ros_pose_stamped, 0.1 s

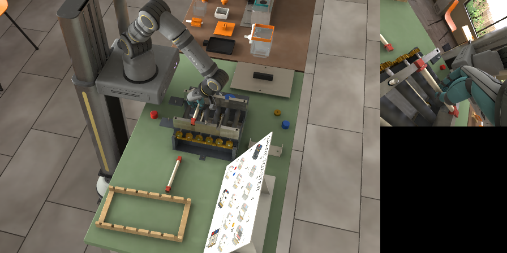R 339 -121 152, 11 22 -97, -99 1 -11, 7, tips 12 28 104, 17 47 106, 3 48 105. Base. Camera 668 -1268 1458, -19 61 -77, 96 27 -3
pose: {position: {x: 0.3391, y: -0.1208, z: 0.1521}, orientation: {x: -0.704, y: 0.699, z: 0.041, w: 0.118}}
gripper: {position: 0.0066}
thumb: {thumb_x: 0.0124, thumb_y: 0.0285, thumb_z: 0.1044}
index: {index_x: 0.0172, index_y: 0.0474, index_z: 0.1055}
middle: {middle_x: 0.0033, middle_y: 0.0480, middle_z: 0.1052}
base: {forward: 0.0000, left: 0.0000, turn_left: 0.000}

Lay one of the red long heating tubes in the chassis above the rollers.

pose: {position: {x: 0.3394, y: -0.1212, z: 0.1499}, orientation: {x: -0.699, y: 0.705, z: 0.059, w: 0.104}}
gripper: {position: 0.0000}
thumb: {thumb_x: 0.0145, thumb_y: 0.0443, thumb_z: 0.0988}
index: {index_x: 0.0167, index_y: 0.0365, index_z: 0.1011}
middle: {middle_x: 0.0035, middle_y: 0.0435, middle_z: 0.1032}
base: {forward: -0.0001, left: 0.0000, turn_left: 0.000}
